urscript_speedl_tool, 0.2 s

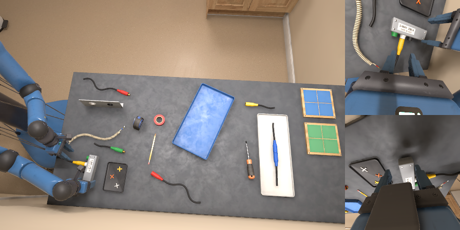R -441 1236 33, 7 98 18, -98 4 17, 66. L -521 1173 163, 24 91 -35, -12 -33 -94, 36. Base. Camera 1297, -1 95 30, 100 1 0

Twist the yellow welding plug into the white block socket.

speedl(in_tool([0.007, -0.107, -0.050, 0.63, 0.25, -0.05]), a=5) # right
rq_move(77) # right
speedl(in_tool([0.000, 0.000, 0.000, 0.00, 0.00, 0.00]), a=5) # left
rq_move(156) # left
set_base([0.000, 0.000, 0.00])
